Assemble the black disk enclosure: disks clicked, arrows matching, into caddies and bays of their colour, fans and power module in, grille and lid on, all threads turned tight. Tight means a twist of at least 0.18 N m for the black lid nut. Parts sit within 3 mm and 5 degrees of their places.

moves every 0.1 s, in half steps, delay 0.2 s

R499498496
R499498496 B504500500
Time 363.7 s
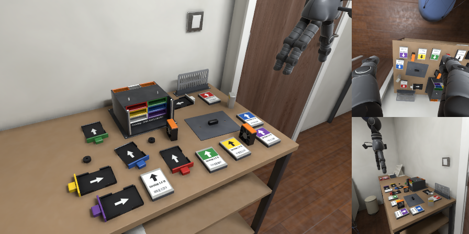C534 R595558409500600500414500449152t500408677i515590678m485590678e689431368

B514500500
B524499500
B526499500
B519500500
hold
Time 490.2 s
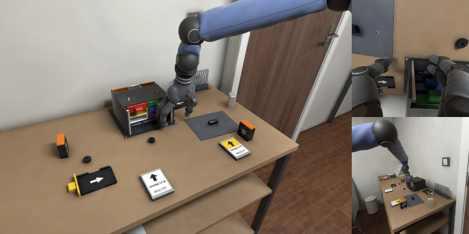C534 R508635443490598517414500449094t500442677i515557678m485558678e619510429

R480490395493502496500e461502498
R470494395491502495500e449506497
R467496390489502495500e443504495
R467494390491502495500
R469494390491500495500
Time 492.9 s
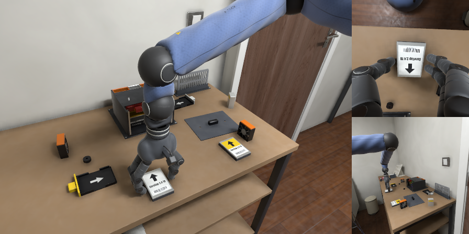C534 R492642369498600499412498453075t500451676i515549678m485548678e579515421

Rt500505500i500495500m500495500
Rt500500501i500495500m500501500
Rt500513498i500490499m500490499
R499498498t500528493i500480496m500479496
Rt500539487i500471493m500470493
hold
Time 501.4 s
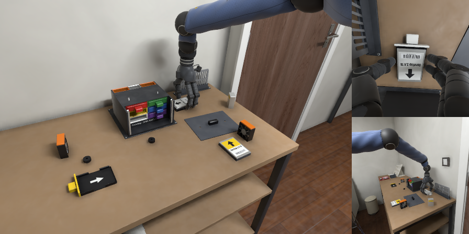C534 R519642493501600498553498415083t500447676i515553678m485553678e597513426

hold
hold
hold
Rt500504500i500496500m500496500
Rt500512500i500488500m500488500
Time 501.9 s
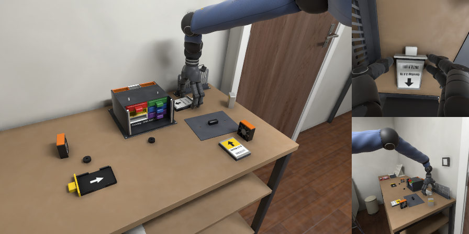C534 R522643495501600498553498415086t500445677i515553678m485553678e598514426

Rm500488500
R501502496t500512500i500494500m500489500
Rt500506499i500496499m500497499
Rt500521496i500485498m500486498
Rt500534491i500474495m500475495
Rt500538490i500471494m500472494
Rt500539489i500468493m500470493
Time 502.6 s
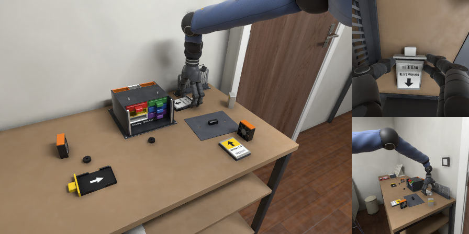C534 R522643495501600498553498415070t500453676i515546678m485544678e598514426

hold
R501500496m500470493
hold
R499498496
R499484496501500498500
R500462494
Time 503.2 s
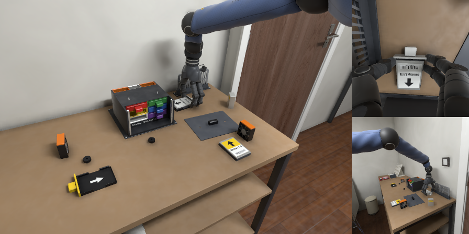C534 R522643495500600498553498415069t500453676i515546678m485544678e598514427

R497430487500504500500e501460496
R493402480500510500500e505446495
R489384472498514499500
R488384466498516499500
R488390461498518501500
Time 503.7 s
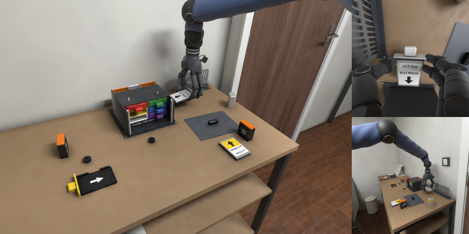C534 R521621491501600499546499411066t500455676i515545678m485541678e602501426

R483394454498522501500
R476408436498532501500
R468426419498540501500e513460491
R464454403497548503500e510464492
R460472394497552503500e511482497
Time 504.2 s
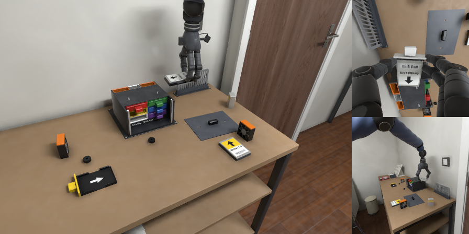C534 R515599475499600499520499402066t500455676i515545678m485541678e610488424

R459490390497554503500e507490498
R459496392499556504500e499492498
R459498390499556504500e496500499
R459496390499554504500e493512502
R459496390499554504500e487514503
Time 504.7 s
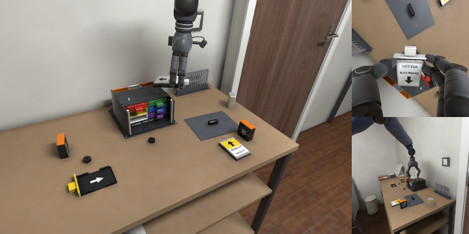C534 R505597450496600501475500403066t500455676i515545678m485541678e612483423

R459498390499554504500e472492495
R459510392499554504500e460494494
R459524396499552504500e459516499
R466552410499546502500e457540505
R473574424499538502500e457554507
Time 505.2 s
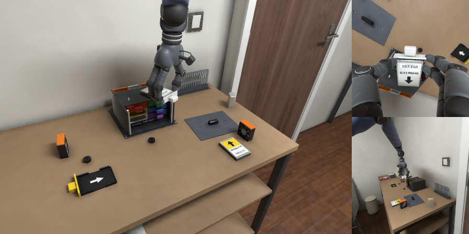C534 R494601420494600505429499429066t500455676i515545678m485541678e604483422

R478590442499528502500e460568510
R485596457501522502500e464570509
R488594468501518502500e467566506
R486584476501514502500e472564505
R486556490499508502500e479546503
